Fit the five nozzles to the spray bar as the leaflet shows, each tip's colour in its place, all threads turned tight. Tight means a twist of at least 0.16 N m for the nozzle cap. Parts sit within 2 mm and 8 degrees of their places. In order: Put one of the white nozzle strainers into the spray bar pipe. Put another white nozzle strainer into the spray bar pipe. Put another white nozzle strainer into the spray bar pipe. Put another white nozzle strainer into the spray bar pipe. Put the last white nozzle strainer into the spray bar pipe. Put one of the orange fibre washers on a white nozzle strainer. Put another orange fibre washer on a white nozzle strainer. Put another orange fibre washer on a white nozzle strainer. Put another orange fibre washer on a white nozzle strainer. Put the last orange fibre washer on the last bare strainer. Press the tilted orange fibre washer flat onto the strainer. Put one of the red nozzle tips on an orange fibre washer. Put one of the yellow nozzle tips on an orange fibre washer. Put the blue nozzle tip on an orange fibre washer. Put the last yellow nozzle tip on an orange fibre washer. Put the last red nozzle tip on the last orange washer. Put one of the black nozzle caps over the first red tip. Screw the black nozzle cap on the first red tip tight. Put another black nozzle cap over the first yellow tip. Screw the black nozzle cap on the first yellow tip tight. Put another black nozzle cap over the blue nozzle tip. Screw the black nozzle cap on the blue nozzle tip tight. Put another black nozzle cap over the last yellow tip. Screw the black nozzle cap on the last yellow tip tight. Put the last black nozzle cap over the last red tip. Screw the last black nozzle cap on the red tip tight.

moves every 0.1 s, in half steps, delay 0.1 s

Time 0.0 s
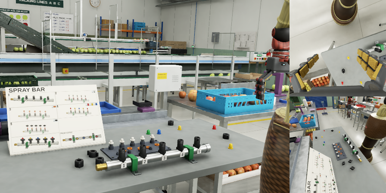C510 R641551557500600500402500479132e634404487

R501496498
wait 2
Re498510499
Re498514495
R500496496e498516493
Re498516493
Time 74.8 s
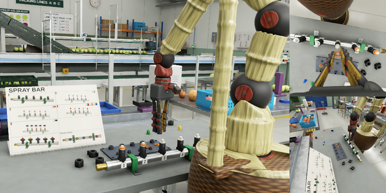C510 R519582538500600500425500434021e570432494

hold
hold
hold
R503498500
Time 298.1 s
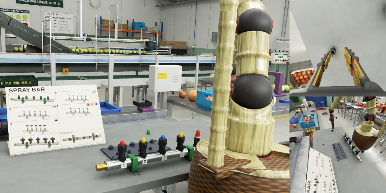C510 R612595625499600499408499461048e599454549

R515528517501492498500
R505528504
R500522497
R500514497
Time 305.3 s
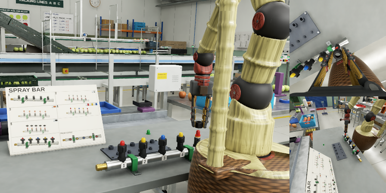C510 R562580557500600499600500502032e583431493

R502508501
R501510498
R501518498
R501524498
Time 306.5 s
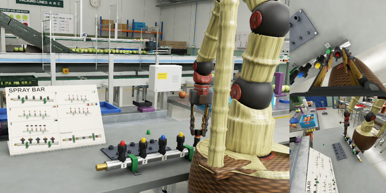C510 R562589557500600500600500502032e580434502

hold
R503510497500546500500
R504510498500590500500
R504510498500608500500
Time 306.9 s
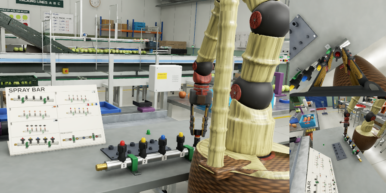C510 R562589557499600500596501471032e580434502

R503510497500610500500
R503510497500612500500
R504510498498612499500
R504510498498610499500
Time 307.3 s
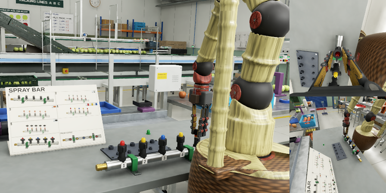C510 R561589557499600500546500411032e580434502

R504510498500610500500
R504510498500612500500
R505510497498612499500
R505510497498612499500
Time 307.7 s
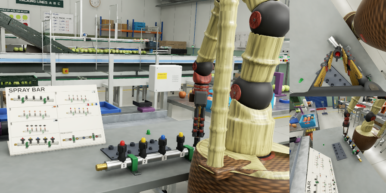C510 R561589557500600500468500405032e580434502

R504510498500610500500
R505510497500610500500
R505510497498612499500
R504510495497612500500
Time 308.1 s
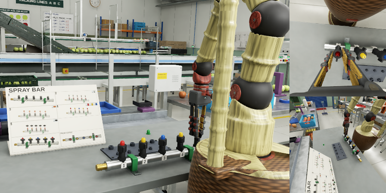C510 R561589557500600501409500458032e580434502

R504510495499612502500
R504510495500612500500
R504510495500610500500
R504510495500610500500
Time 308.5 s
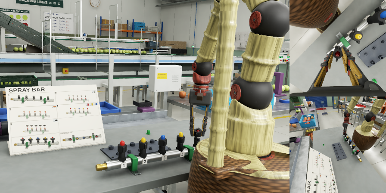C510 R561589557500600500407500536032e580434502

R504510498499612502500
R504510498499612502500
R504510498500612500500
R503510497500610500500
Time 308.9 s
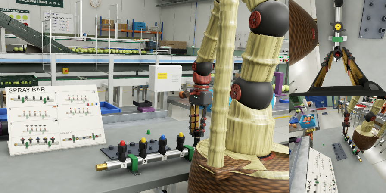C510 R562589557500600500462500593032e580434503

R503510497502610501500
R503510497502612501500
R503510497501612498500
R503510497501612498500
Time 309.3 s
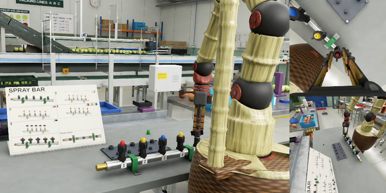C510 R562589557500600500540500592032e580434503

R503510500500606500500
R503500500500580500500
R503496497500552500531
R503496497502526501500
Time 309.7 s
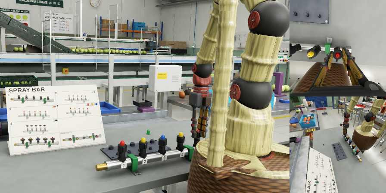C510 R562591557500600500585500552032e579435503

hold
R501498498500500500500
hold
hold
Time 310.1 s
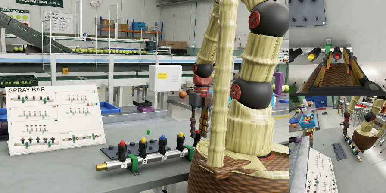C510 R562591557500600500587500549047e579435503

hold
hold
R504496498500492500500
R503496497500454500500
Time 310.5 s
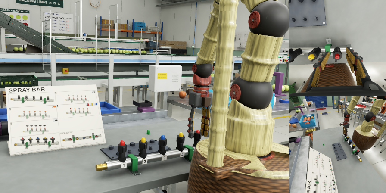C510 R562591557500600500586500551063e579434503

R501498498500412500500
R501498498500392500500
R501498498500388500500
R501498498500386500500
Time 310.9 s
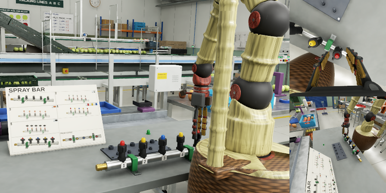C510 R562591557500600500531500595063e579434503

R503498500500386500500
R504498498500388500500
R504498498499388502500
R503496500499388502500
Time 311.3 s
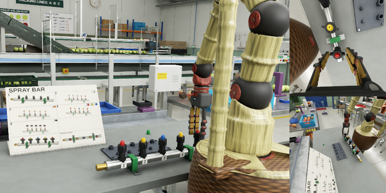C510 R562591557500600500450500587063e579434503

R502496501500388500500
R503498500500388500500
R501498498500386500500
R501498498500386500500
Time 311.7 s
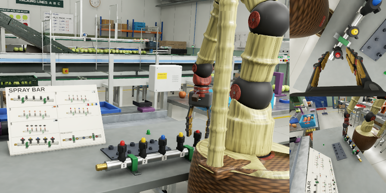C510 R562591557500600500402500521063e579434503

R503498500500388500500
R503498500500388500500
R503498500500388500500
R501498498500388500500
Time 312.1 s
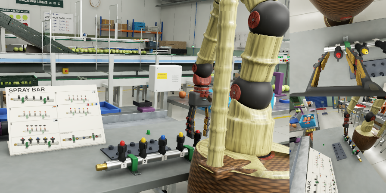C510 R562591557500600500419500442063e579434504

R501498498500388500500
R501498498500388500500
R501498498500388500500
R501496498500386500500
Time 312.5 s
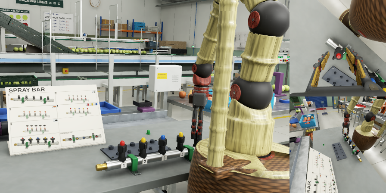C510 R562591557500600500488500401063e579434504

R501496498500386500500
R501498498500388500500
R501498498500388500500
R501498498499388502500
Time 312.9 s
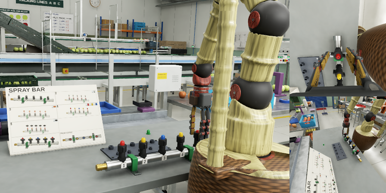C510 R562591557500600500566500424063e579434504

R501496498499388502460
R503496500500388500460
R503498500502394501460
R501498498500434500500
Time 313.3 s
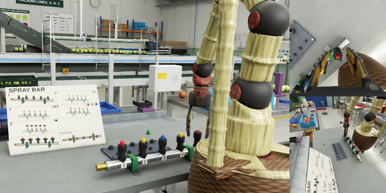C510 R562591557500600500600500496063e579434504

R501498498500476500500
R501496498500496500460
R501498498500500500460
R501498498500500500460
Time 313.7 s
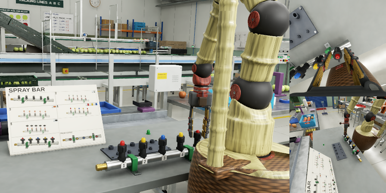C510 R562591557500600500600500507038e579434504

R503498500500500500462
hold
hold
R503496500500546500500
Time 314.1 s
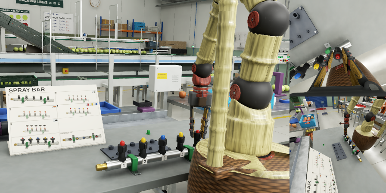C510 R561591557500600500600500507032e579434504

R503496500500592500500
R503498500502610501500
R503498500502610501500
R503498500500610500500
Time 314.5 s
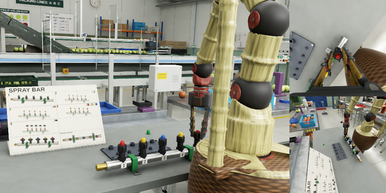C510 R562591557500600500579500439032e579434504

R503498500500610500500
R503498500500610500500
R503496500500610500500
R503496500500610500500
